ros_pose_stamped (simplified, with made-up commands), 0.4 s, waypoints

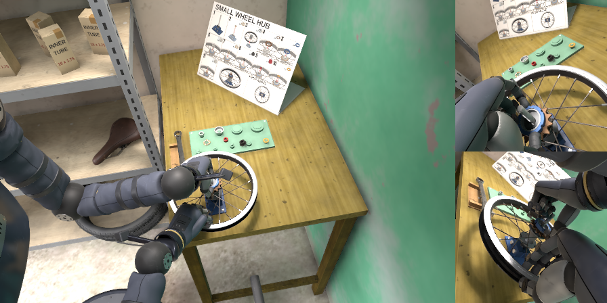R 409 161 77, 18 28 -94, 51 79 34, 9, tips 15 34 124, 21 57 126, 4 58 125, -12 59 122, -28 54 109. L 474 261 98, 21 4 -98, -15 -99 -7, 23, tips 17 -21 106, 17 -73 108, 6 -45 63, -10 -43 56, -22 -41 51. Base. Camera 475 -289 897, 6 63 -77, 98 -17 -6
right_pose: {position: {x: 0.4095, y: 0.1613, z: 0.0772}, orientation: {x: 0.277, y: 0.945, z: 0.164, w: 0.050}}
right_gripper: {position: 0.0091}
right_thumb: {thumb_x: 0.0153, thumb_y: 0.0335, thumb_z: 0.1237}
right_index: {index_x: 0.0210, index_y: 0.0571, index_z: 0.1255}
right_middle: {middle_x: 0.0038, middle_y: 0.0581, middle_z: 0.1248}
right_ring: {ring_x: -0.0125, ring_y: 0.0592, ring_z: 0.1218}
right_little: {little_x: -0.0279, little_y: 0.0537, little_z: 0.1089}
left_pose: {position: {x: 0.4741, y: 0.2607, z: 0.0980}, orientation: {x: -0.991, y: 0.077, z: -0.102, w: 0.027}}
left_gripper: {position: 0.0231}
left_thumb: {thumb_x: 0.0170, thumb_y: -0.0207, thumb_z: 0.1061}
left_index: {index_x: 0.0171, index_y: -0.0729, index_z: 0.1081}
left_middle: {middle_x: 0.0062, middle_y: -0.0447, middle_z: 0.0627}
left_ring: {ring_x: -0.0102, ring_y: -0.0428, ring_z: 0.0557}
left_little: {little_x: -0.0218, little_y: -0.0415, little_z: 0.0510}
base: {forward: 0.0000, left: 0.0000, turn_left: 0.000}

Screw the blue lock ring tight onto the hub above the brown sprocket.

right_pose: {position: {x: 0.4096, y: 0.1612, z: 0.0771}, orientation: {x: 0.278, y: 0.945, z: 0.164, w: 0.049}}
right_gripper: {position: 0.0000}
right_thumb: {thumb_x: 0.0173, thumb_y: 0.0544, thumb_z: 0.1157}
right_index: {index_x: 0.0202, index_y: 0.0443, index_z: 0.1203}
right_middle: {middle_x: 0.0041, middle_y: 0.0524, middle_z: 0.1221}
right_ring: {ring_x: -0.0121, ring_y: 0.0546, ring_z: 0.1201}
right_little: {little_x: -0.0278, little_y: 0.0537, little_z: 0.1089}
left_pose: {position: {x: 0.4748, y: 0.2609, z: 0.0969}, orientation: {x: -0.978, y: 0.181, z: -0.104, w: 0.015}}
left_gripper: {position: 0.0078}
left_thumb: {thumb_x: 0.0175, thumb_y: -0.0337, thumb_z: 0.1025}
left_index: {index_x: 0.0190, index_y: -0.0601, index_z: 0.1035}
left_ring: {ring_x: -0.0105, ring_y: -0.0422, ring_z: 0.0561}
left_little: {little_x: -0.0211, little_y: -0.0406, little_z: 0.0519}
base: {forward: -0.0001, left: 0.0000, turn_left: 0.000}
